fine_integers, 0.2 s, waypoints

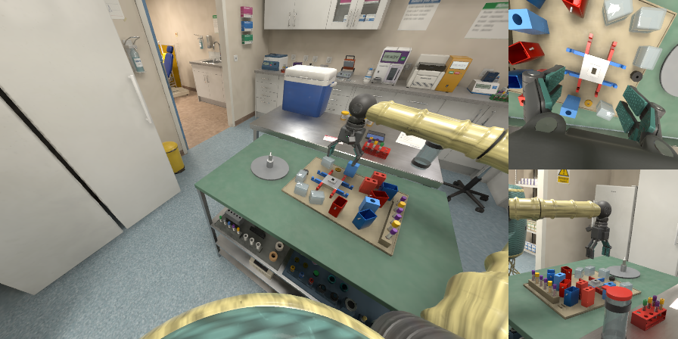R 666 -533 181, -1 -1 -100, 81 59 -1, 96. Base. Head -12 40. Camera 134 -18 632, 75 -15 -64, -20 -98 0
66609,-53282,18149,-14237,-27966,146,9560,0,0,0,-2012,6941

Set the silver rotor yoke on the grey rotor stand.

66771,-53190,17484,-14237,-27965,144,9563,-19,0,0,-1994,6940
